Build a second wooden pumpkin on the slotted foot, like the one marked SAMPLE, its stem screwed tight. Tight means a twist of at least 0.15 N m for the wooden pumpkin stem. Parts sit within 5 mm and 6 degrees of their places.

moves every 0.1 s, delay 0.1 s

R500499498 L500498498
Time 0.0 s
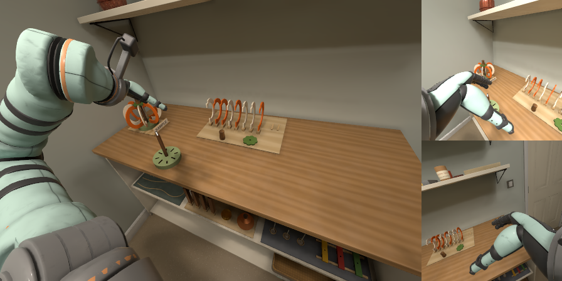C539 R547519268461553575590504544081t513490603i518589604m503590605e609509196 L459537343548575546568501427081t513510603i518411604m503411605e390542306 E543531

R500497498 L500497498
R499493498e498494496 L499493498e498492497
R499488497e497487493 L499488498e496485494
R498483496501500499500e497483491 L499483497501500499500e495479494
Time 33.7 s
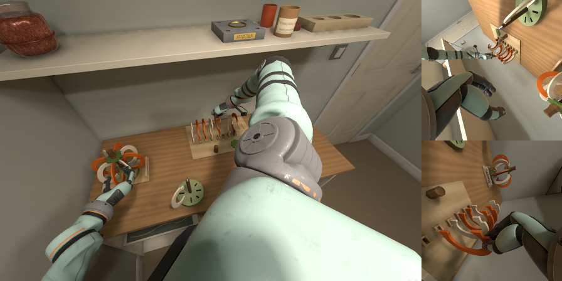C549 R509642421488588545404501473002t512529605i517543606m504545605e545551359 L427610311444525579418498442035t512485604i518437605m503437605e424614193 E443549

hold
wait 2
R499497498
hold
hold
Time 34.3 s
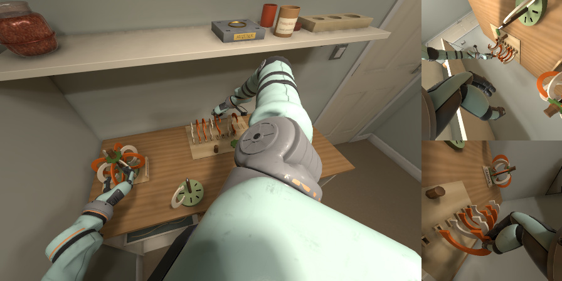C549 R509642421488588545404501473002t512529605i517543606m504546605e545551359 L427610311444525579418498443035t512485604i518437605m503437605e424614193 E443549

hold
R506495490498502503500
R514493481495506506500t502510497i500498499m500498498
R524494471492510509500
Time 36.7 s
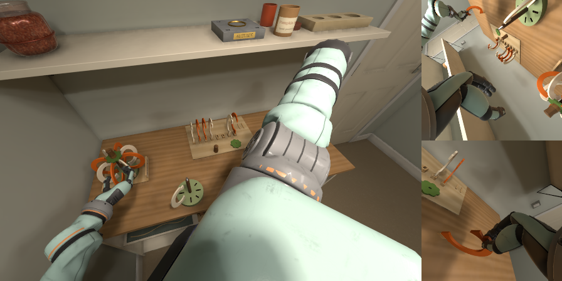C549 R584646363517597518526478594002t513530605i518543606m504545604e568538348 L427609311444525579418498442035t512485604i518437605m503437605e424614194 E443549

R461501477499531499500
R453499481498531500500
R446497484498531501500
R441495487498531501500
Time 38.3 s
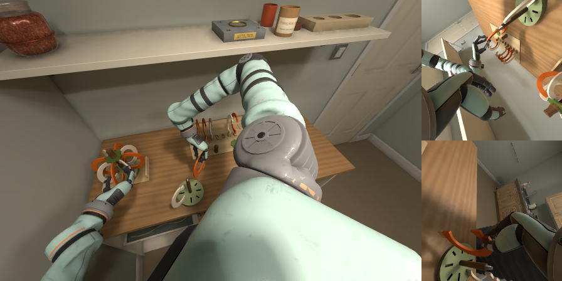C549 R485636345484596478586502448002t513530605i518544606m504545604e529551362 L427609311444525579418498442035t512485604i518437605m503437605e424614193 E443549

R456482479496529511500
R468487476495527511500
R480496475493526511500
R491505476492526509500e519506498
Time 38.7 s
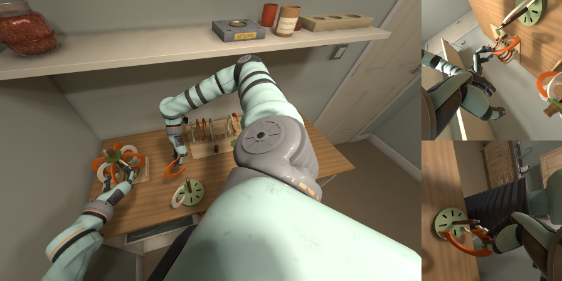C549 R465630336462591481556507417002t513530605i518544606m504545604e529552362 L427609311444525579418498443035t512485604i518437605m503437605e425614193 E443549

R499512477491525506500e520509497
R503516480492521504500e516511497
R504517484493517502500e513512497
R503515489495512501500
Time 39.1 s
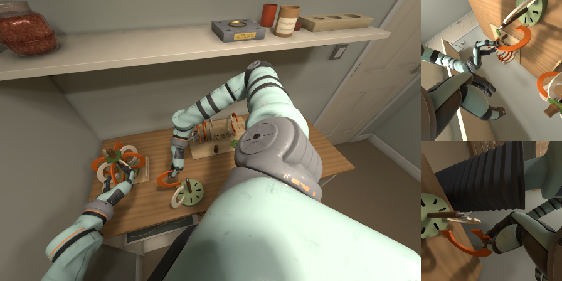C549 R463635327449585487523498403002t513530605i518544606m504545604e536555361 L427609311444525579418498443035t512485604i518437605m503437605e424614194 E443549

R502512492497506501500
R501507496499503501500
hold
hold
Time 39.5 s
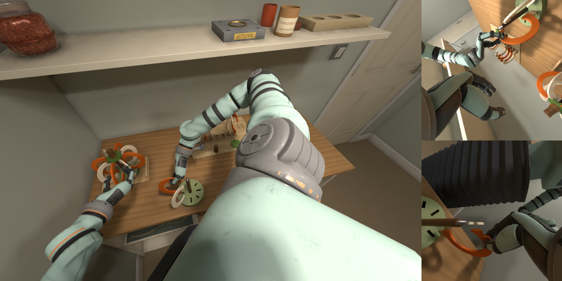C549 R464641323446584488510493401002t513530605i518544606m504545604e539560360 L427609311444525579418498443035t512485604i518437605m503437605e424614194 E443549

hold
hold
hold
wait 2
R501500499501499500500
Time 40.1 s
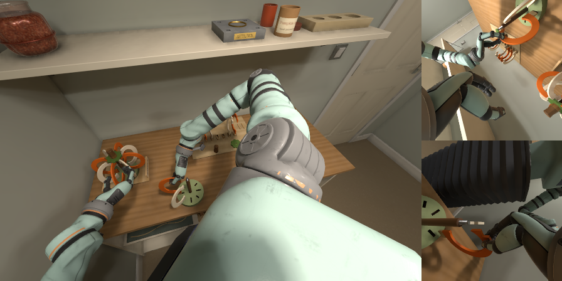C549 R464641324446584489510493401002t513530605i518544606m504545604e539560360 L427609311444525579418498443035t512485604i518437605m503437605e424614194 E443549

R501501500501498499500
R500502500502497498500
R500503500502496497500
R500503500502496498500
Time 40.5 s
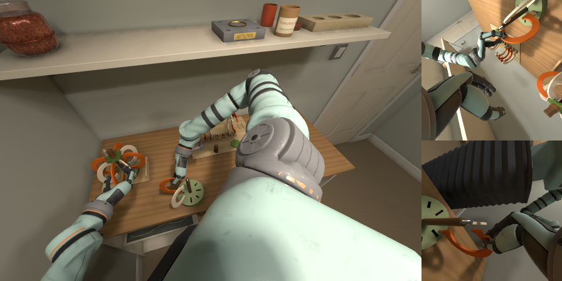C549 R464642324448585488514495401002t513530605i518544606m504545604e538560360 L427609311444525579418498442035t512485604i518437605m503437605e424614194 E443549

R501502500502497498500
R501501500501498498500
R501500500
hold
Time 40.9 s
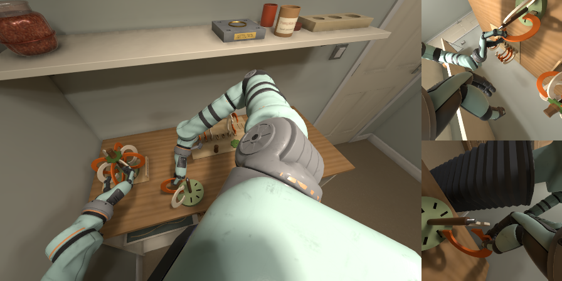C549 R464644325451587488518496402002t513530605i518544606m504545604e535561360 L427609311444525579418498442035t512485604i518437605m503437605e424614194 E443549

R500499498501500500500
hold
Rt501509497i500496498m500498500
hold
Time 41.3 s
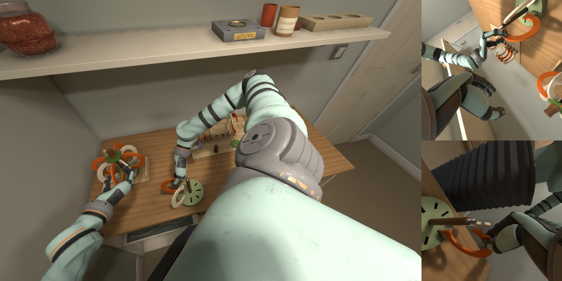C549 R464644325451587488518497402002t513530605i518544606m504545604e535561360 L427609311444525579418498443035t512485604i518437605m503437605e424614194 E443549

R501498499500499500500
R501499500500498500500
R500500500
R500500498
